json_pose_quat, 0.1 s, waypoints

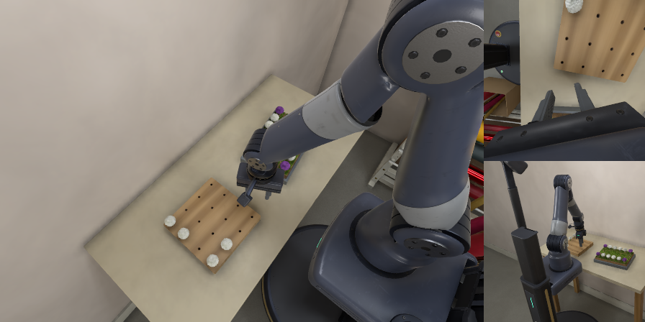R 380 79 113, 1 -1 -100, 88 47 0, 41. Base. Camera 228 332 770, 33 -40 -86, -78 -63 -1
{"arm": {"position": [0.380, 0.079, 0.113], "rotation": [0.007, 0.517, 0.856, -0.001], "gripper": 0.041}, "base": [0.000, 0.000, 0.000]}

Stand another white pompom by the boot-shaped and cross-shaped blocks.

{"arm": {"position": [0.375, 0.144, 0.112], "rotation": [0.003, 0.512, 0.859, 0.002]}, "base": [0.000, -0.001, 0.000]}
